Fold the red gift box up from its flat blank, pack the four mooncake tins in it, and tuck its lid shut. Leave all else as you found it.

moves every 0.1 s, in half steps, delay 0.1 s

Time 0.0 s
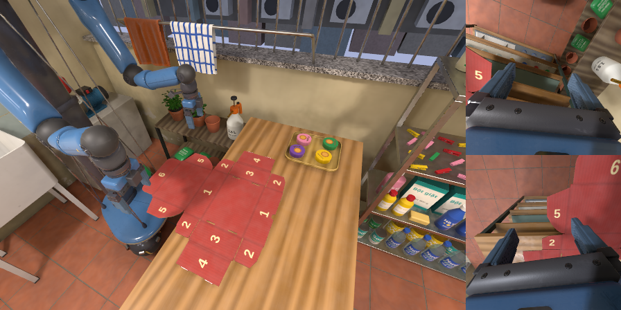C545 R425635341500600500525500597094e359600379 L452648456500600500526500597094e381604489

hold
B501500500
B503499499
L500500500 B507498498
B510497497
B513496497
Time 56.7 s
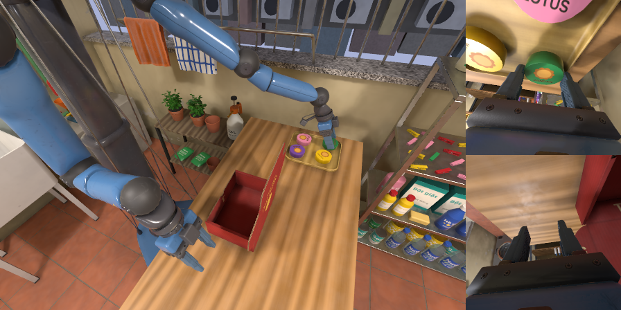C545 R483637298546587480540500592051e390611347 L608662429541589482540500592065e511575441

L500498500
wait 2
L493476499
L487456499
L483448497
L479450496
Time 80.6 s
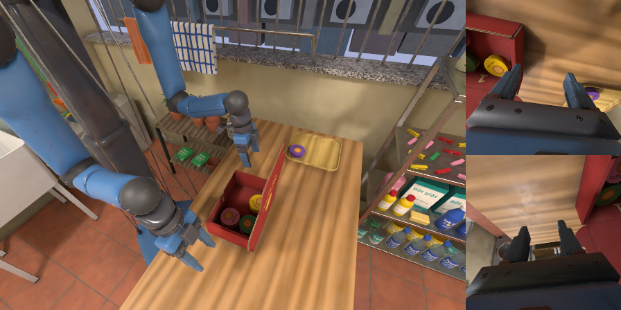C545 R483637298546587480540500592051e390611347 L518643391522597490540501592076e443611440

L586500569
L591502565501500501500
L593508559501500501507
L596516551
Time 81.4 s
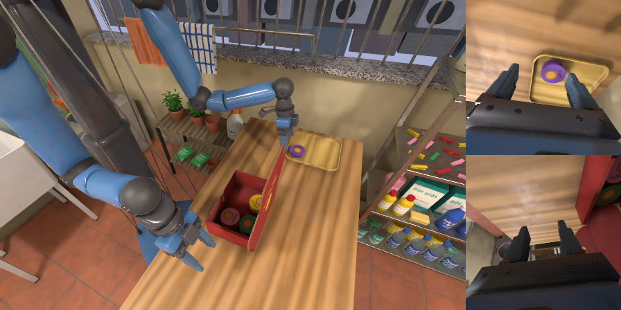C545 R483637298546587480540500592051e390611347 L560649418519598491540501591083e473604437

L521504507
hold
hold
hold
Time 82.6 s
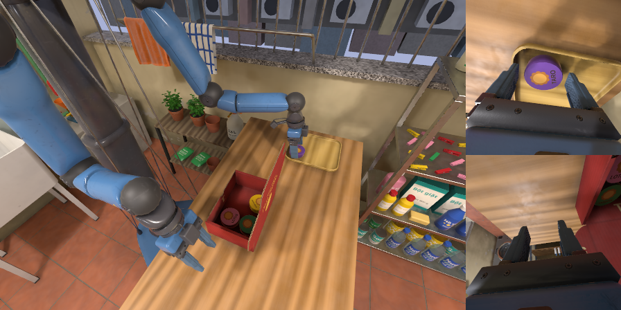C545 R483637298546587480540500592051e390611347 L567663419519598492540500592083e477602436

hold
L500500500
hold
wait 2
L490458496
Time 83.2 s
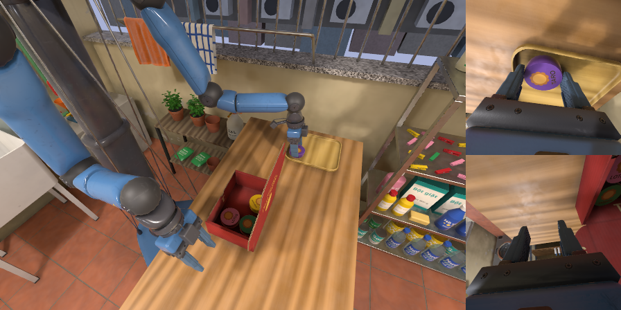C545 R483637298546587480540500592051e390611347 L567663419519598492540500592065e477602436

L475420492499500499500
L448422485
L422444476499500499500
L407460472500500497500
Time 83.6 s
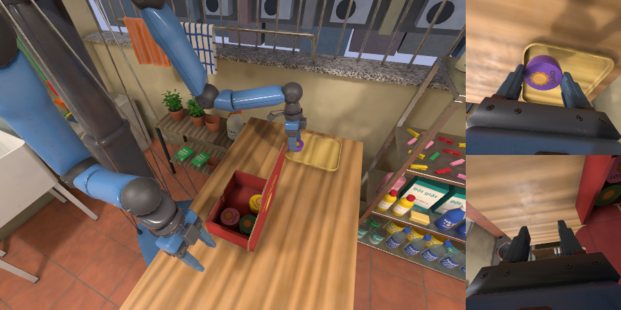C545 R484637298545587480540500592051e390611347 L561651417520598491539500592065e472605437

L401470466
L404478458499500499500
L409482449
L414488439499500499500
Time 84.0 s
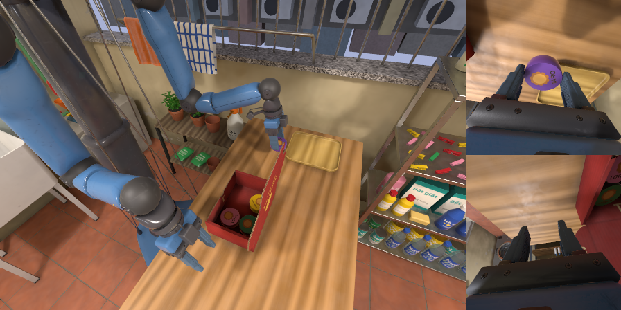C545 R483637298546587480540500592051e390611347 L539644408522597491539499592065e452610438

L416492428
L422496422499500499500
L428496420
L435498415
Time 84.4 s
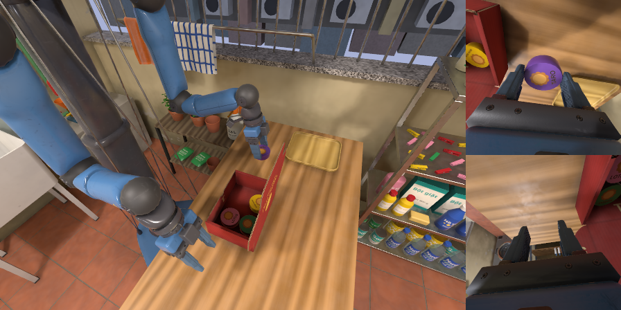C545 R483637298546587480540500592051e390611347 L524642394524597491539499592065e445611439

L442500408
L449500404
L453504403499500504500
L460516412
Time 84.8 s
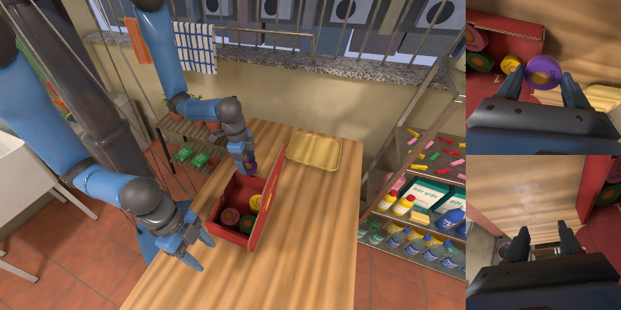C545 R483637298546587480540500592051e390611347 L511642375524597491539499592065e445610436

L469532429500500503500
L483560458501502504500
L494580483501502507500
L500578497
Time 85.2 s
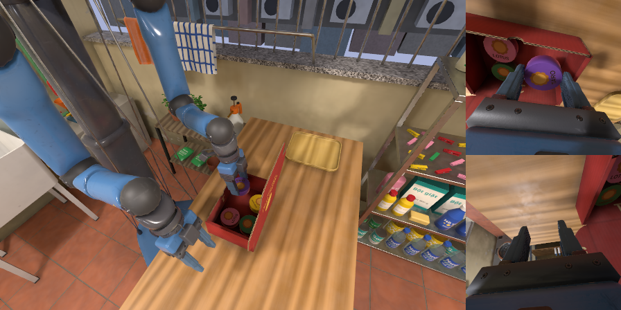C545 R483637298546587480540500592051e390611347 L504652359520598492540499592065e448609429

L501562501499500501511
L501536501
L500512500
hold
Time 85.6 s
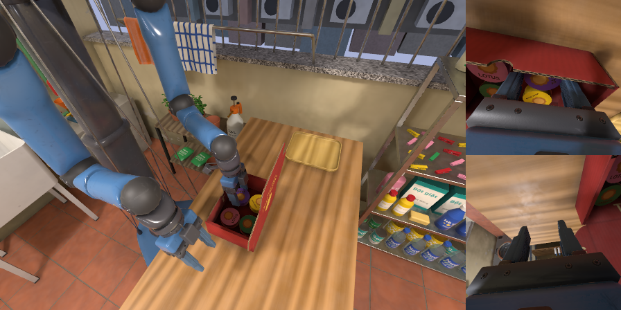C545 R483637298546587480540500592051e390611347 L505663359519598491539500592067e448610430

hold
hold
L499500501
hold
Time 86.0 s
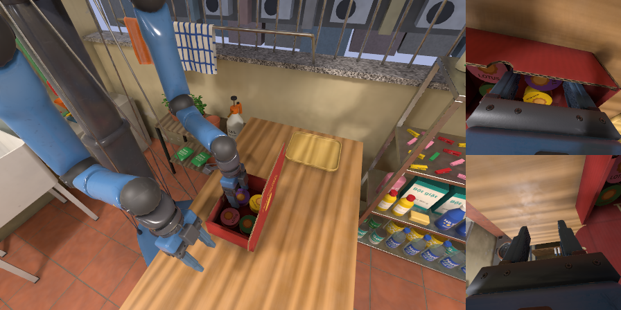C545 R483637298546587480540500592051e390611347 L505664359519598491540500592076e448610430

hold
hold
R510466510479484499530 L496462501500500497500
R523432520456468499500 L493424504
R528422528448462499500 L493412507499500496500
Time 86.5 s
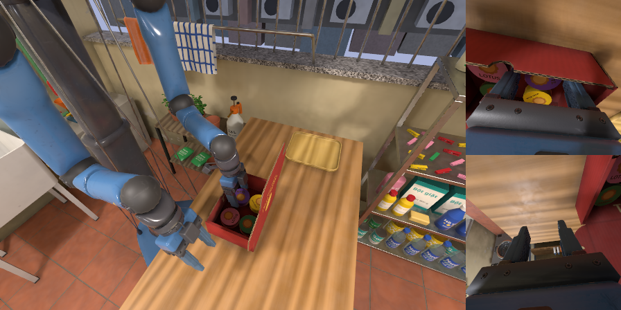C545 R485632299548584475532510594051e389610347 L504658359520598491540500592076e447610431

R531430534448462499500 L497420514496500493504
R538438544449462497500 L514440531489506483500
R544446552449462497500 L535458549480510469500
R547452558448462499500 L548470562476514462500
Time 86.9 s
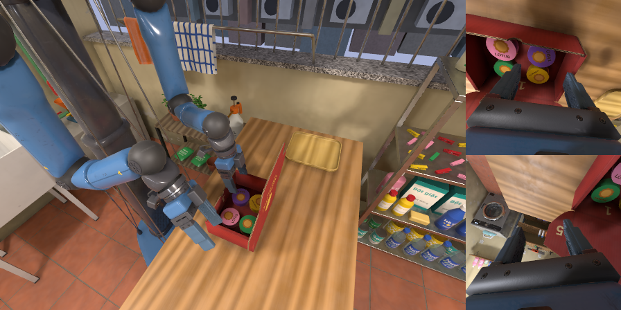C545 R492617308559570459506547588081e387610345 L506643364529594484542502591079e442611438

R548454562448462499500 L554474565474514458500
R550456561449464497500 L555474555474514458500
R548456559449464497500 L555470538474514458500
R550458558450462499500 L559468511474514458500
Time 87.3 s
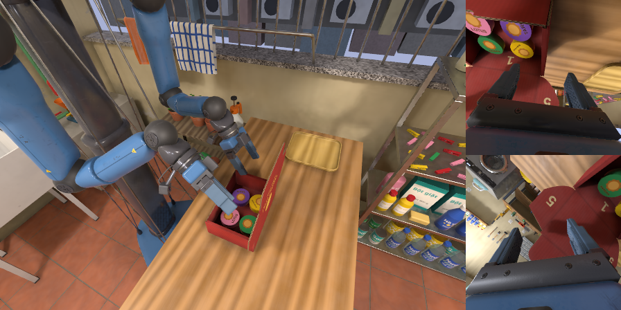C545 R503607321572551453485578561081e388610343 L517637377553576463553504585080e428610453

R552462552450462499500 L564466487474514458500
R555480527449462497500 L566466470474514458500
R552498504452464497500 L564466464474514460500
R533504496470478499500 L541478476484508476500
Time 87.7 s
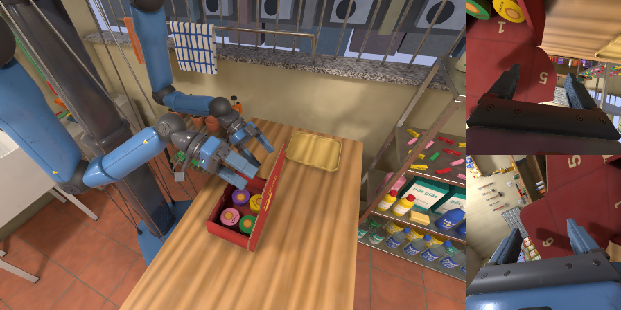C545 R513601330584535458474593526081e391611342 L529630375567552447562502579080e425609453

L514492491494502492500
hold
hold
hold
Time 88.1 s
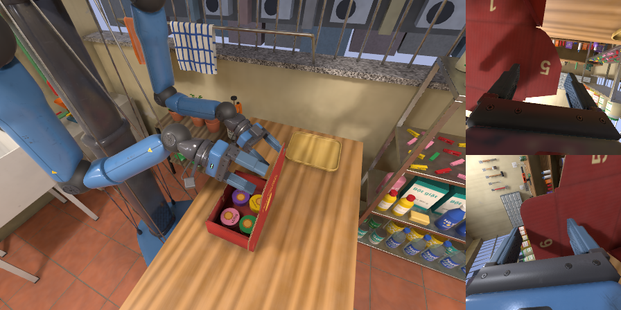C545 R517601329588529463473596511081e390611343 L534627372570541441565500576080e427610451

hold
R528510486
R552520476
R541522482
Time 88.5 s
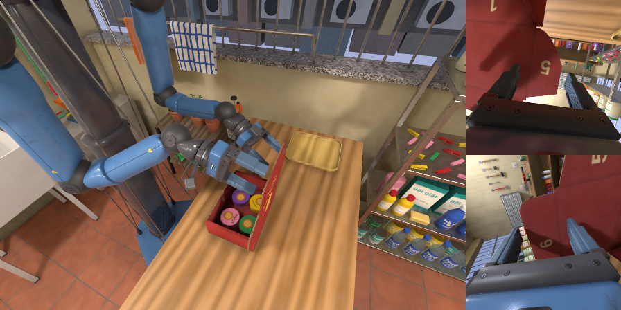C545 R521603328588529462473596511081e395611343 L534627372570541441565500576080e427610451

R516520493499502499500
R497510500494502486500
R486504503489500475500
R483506506487500470500
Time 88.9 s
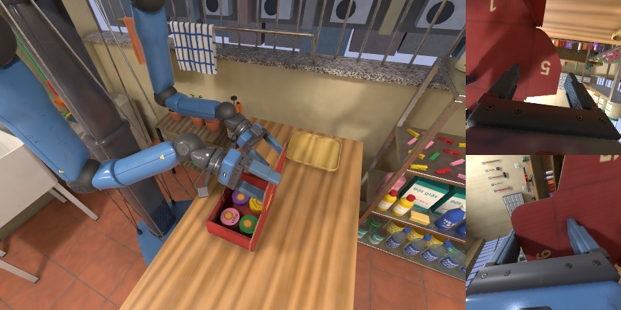C545 R524605326590521461481598509081e393611343 L534627372570541441565500576080e427610451

R482508507487500473500
R475518511493498484500
R468530516
R463546517
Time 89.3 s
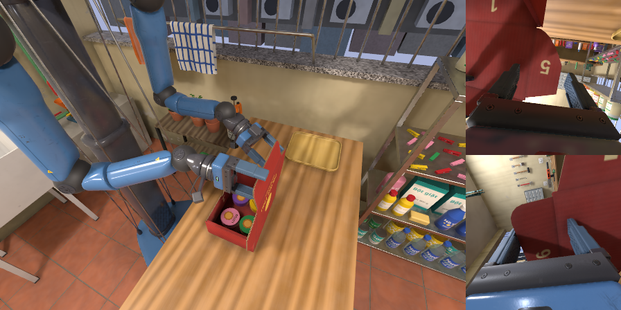C545 R520605328592503460497600501083e387610342 L534627372570541441565500576080e427610451

R465564516
R476574510
R486566506
R494558503
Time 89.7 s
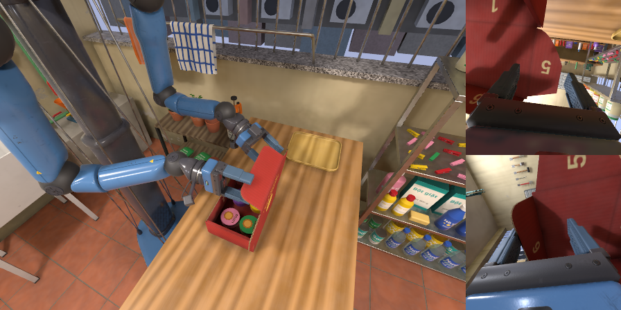C545 R512615331592503460498600501081e380609340 L534627372570541441565500576080e427610451

R501546499
R507538496
R510532496
R508520497
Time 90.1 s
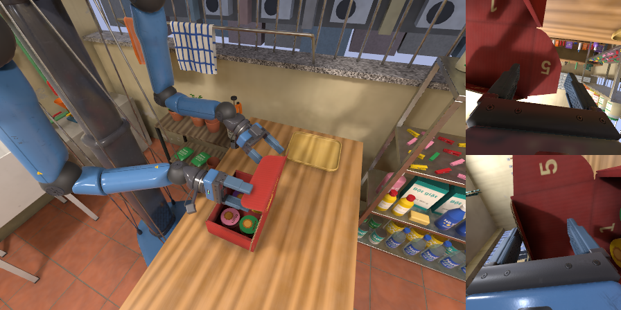C545 R513626331592503461497600501081e382610341 L534627372570541441565500576080e427610451

hold
R501504499
hold
hold
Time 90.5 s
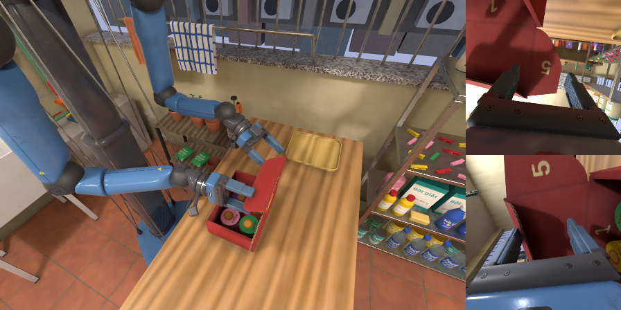C545 R514627331592503461497600501081e382610341 L534627372570541441565500576080e427610451

R490460504
R480420506503500503500
R483416494513502504500
R489436477525502503500
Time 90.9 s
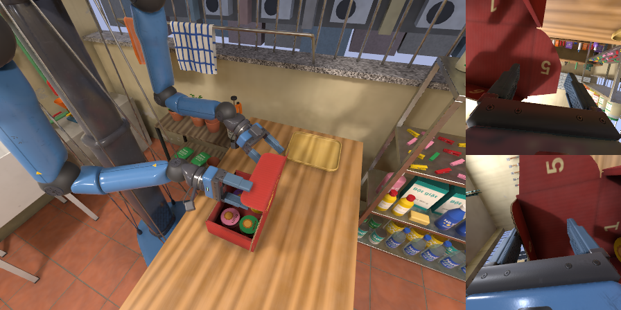C545 R511619332592504461496600502081e379609340 L534627372570541441565500576080e427610451

R482470462544504498500
R470498451557506497500
R465510445562506494500
R465512445562506494500
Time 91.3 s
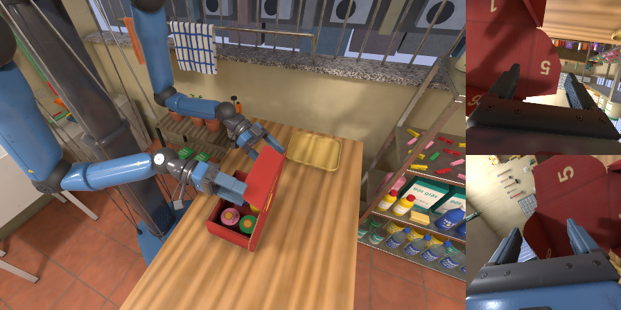C545 R506611322591519462497593538081e372608344 L534627372570541441565500576080e427610451

R467514448562506494500
R473516453561506493500
R486520460561506493500
R499526470562506494500
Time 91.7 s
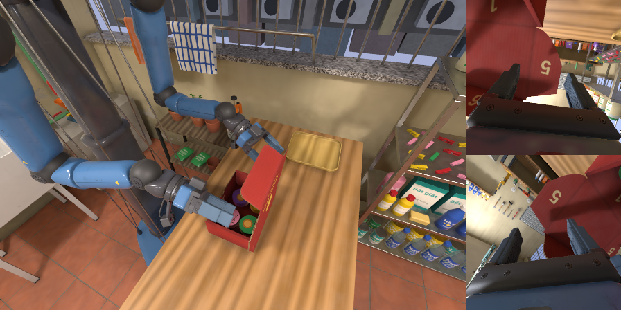C545 R500614312590529468502570571081e370607350 L534627372570541441565500576080e427610451

R516532482564506496500
R528538491565506494500
R538544498564506496500
R541544501559506494500
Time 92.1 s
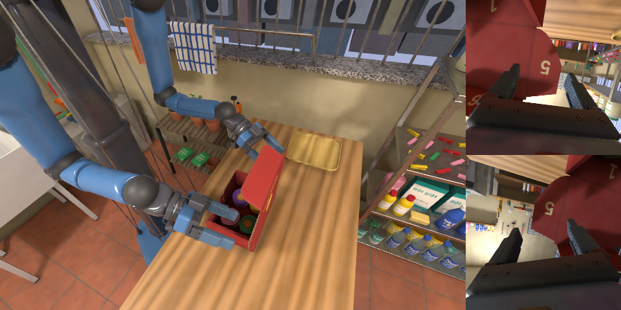C545 R504622307590539482509523597081e380609351 L534627372570541441565500576080e427610451

R527528501538504496500
R508510500
hold
hold
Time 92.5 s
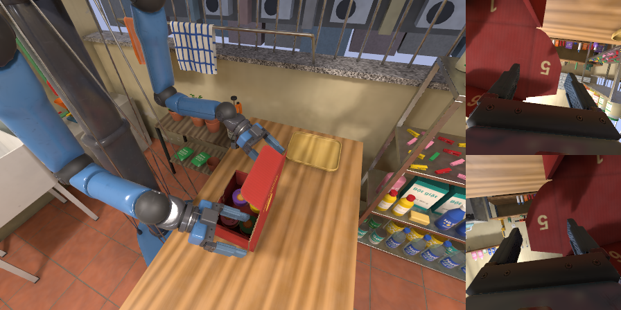C545 R509627308591540490511500599081e384610350 L534627372570541441565500576080e427610451

hold
hold
R525510500 L524510479
R545518500 L542518460500502500500
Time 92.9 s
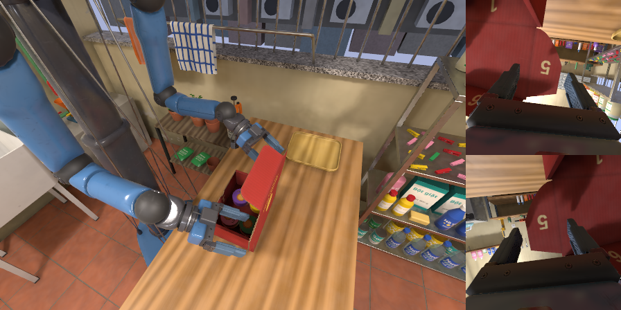C545 R509628308591540489511500599081e386610349 L534628372570541441565500576080e429610449

R538514504 L530514462
R518508513501504501500 L507506476500498500500
R501500513501516501500 L491502492500484500500
R489498511500528500500 L483498500500472500500
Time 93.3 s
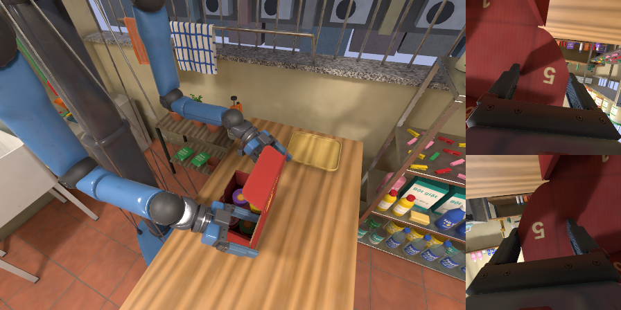C545 R516630309591541488513500599082e389610347 L540630365570541441564500576081e434611446

R486498514500530500500 L479498501500470500500
R484498518500524500500 L477498500500476500500
R480498528500506500500 L465496496500494500500
R473498541501486499500 L450496493500516500500
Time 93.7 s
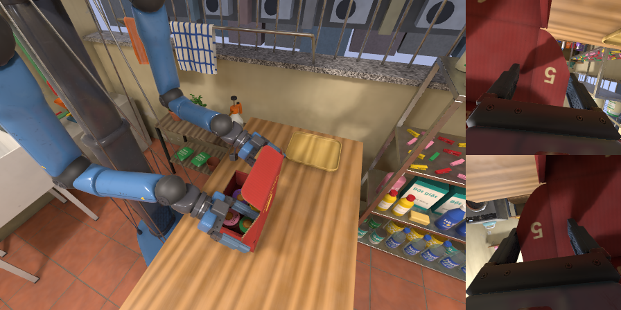C545 R513630311586541470533500594082e384610346 L536630366581541457547500588081e434611448

R469498554501470499500 L441498486499532501500
R470498561500460500500 L436498482499540501500
R482494558500454500500 L445494476500544500500
R492488551500454500500 L456488473500546500500
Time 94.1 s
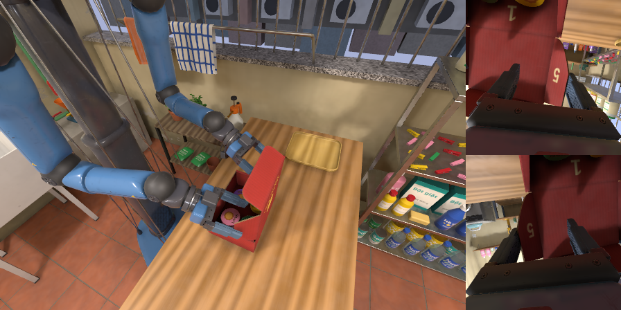C545 R506630321590541486515500599081e376608349 L525630363571541443563500578080e428609454

R500490542500452500500 L469490472500548500500
R504494535500452500500 L474494472499548499500
R504496524500464497500 L483496480499536499500
L491496492
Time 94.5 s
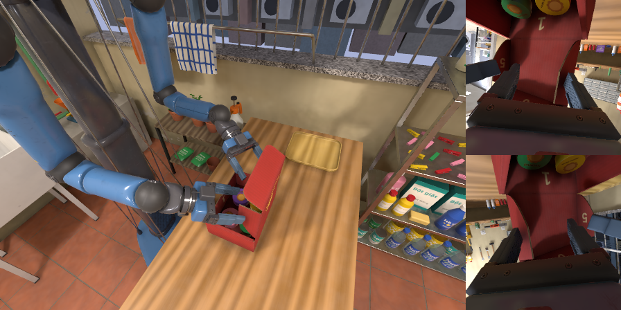C545 R506628330589541518481500598081e379609351 L517628358547541422585500552080e426609453

R499498504500496500500
hold
R500500500
R482502473500494500500 L501500510500504500500
